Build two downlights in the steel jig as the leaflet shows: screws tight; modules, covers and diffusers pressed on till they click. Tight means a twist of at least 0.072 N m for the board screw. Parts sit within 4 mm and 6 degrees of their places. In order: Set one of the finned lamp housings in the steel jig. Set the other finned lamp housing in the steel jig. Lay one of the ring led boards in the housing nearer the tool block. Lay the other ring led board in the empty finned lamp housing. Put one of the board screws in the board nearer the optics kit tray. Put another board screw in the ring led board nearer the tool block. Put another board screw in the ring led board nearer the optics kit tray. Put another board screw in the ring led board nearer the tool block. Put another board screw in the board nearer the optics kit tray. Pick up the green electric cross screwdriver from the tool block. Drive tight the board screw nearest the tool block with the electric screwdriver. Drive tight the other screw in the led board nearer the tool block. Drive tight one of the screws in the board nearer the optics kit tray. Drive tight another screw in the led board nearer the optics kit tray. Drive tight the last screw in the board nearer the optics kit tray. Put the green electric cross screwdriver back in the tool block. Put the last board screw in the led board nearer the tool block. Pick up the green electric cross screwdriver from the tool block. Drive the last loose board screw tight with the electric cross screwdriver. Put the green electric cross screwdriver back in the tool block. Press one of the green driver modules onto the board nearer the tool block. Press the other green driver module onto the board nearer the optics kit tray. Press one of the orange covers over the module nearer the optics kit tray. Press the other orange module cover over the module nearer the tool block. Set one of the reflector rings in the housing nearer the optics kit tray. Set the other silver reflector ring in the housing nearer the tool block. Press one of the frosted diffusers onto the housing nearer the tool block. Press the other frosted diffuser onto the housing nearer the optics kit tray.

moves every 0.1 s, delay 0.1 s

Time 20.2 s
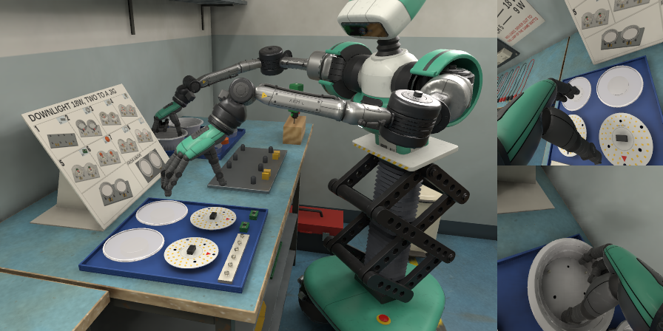C521 R423604588500600499404500472058t514496625i520595626m506544574r490541566l478539560e522536629 L470581435500600500597500525096t515512623i521394624m504394625r487393622l472396602e578544430

Rt497495499i502514497
Rt496491498i502515496
Rt497486496i503517494
Rt497481494i503519492
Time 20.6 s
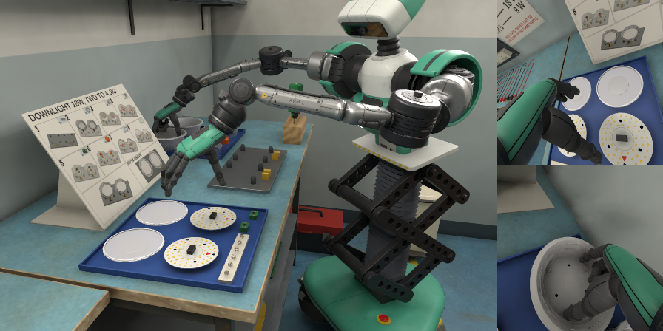C521 R423604588500600500404500472057t512500625i521599626m506544574r490541566l478539560e522536628 L470581435500600500597500525096t515512623i521394624m504394625r487393622l472396602e578544430

Rt497476492
hold
hold
R501487500
R502474499500501500500t501492498i499505499
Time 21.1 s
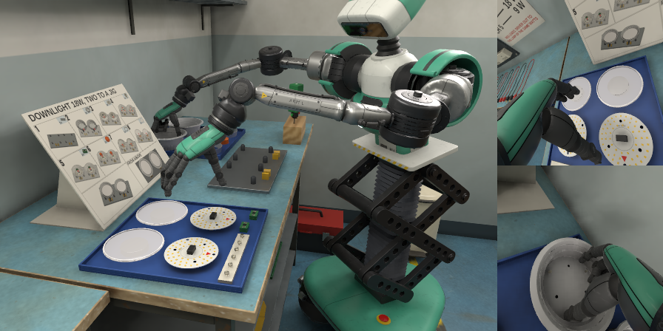C521 R423604588500600499404500472057t510499625i522598625m506544574r490541566l478539560e522536629 L470581435500600500597500525096t515512623i521394624m504394625r487393622l472396602e578544430

R505467494500506500500t502489497
R510470489500512500500t502490498i498505500
R513481485500516500500t502492498
R515493484500518500500t500499499i501505499e501488499
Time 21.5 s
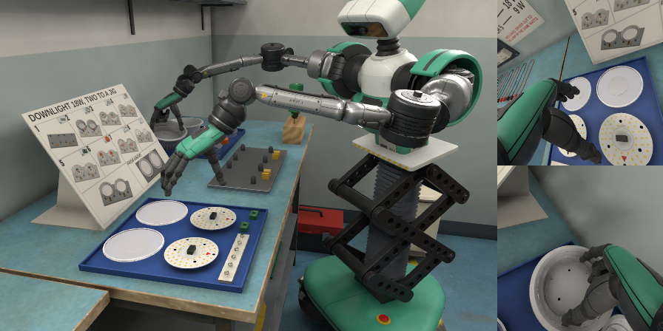C521 R424594586500600499402500478064t512493624i521600625m506544574r490541566l478539560e523532630 L470581435500600500597500525096t515512623i521394624m504394625r487393622l472396602e578544430

R515500484500518499500t499504501i502508497
R509500489500512499500t499505501i502508497
R504500496
R501500500500501500500
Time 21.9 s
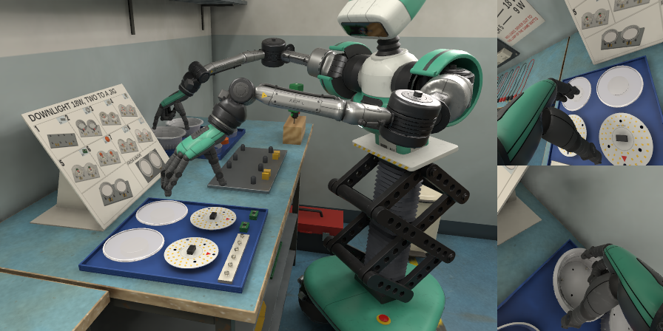C521 R430591580499600500400499504070t512491623i522610622m506544574r490541566l478539560e523528629 L470581435500600500597500525096t515512623i521394624m504394625r487393622l472396602e578544430

hold
hold
R495495505500496500500t503502500i496493502
R490491511500493500500t503507501i493481504
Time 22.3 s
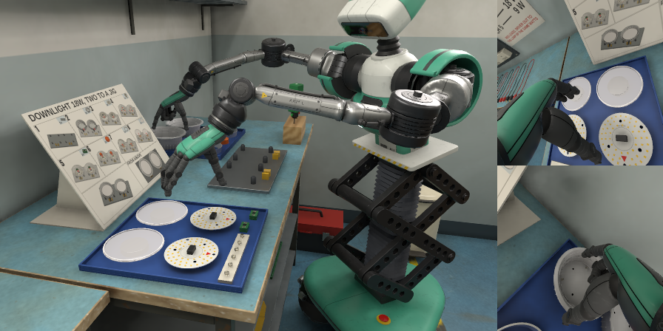C521 R431591580499600500400499505068t512494624i522611622m506544574r490541566l478539560e523528629 L470581435500600500597500525096t515512623i521394624m504394625r487393622l472396602e578544430

R486487517500490500500t503512500i494477503
R484486519500488500500t502512501i498481503m500500499r500500499l501500499
R485487518500489500500t501500500i499499500m499500500r500499500l501500500
R488490513500491500500t500501500i500499500m500499500
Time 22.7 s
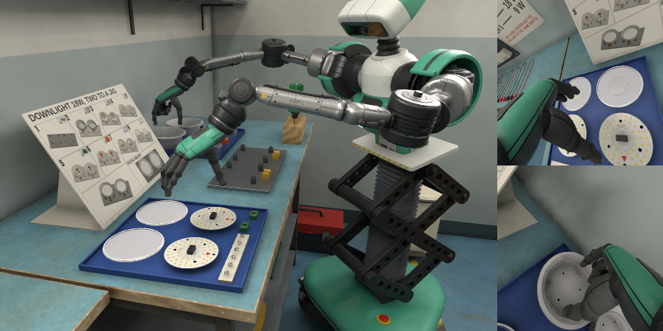C521 R425587585500600500400500491047t515505624i515589626m506544574r490541566l478539559e524529630 L470581435500600500597500525096t515512623i521394624m504394625r487393622l472396602e578544430

R493494507m500500501
hold
Rt500502500
Ri500499500
